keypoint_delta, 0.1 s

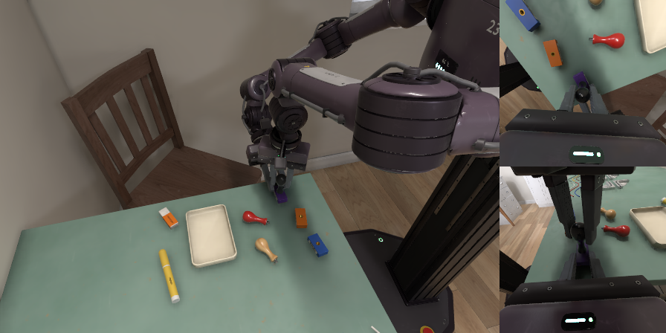R 67 625 546, 24 45 -86, -96 1 -27, 24. L 72 580 523, -1 100 0, -96 -1 28, 26. Camera 642, -1 71 70, 100 1 0

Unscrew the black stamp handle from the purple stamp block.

R499499499477502494522501506 L501501501509500481494499521
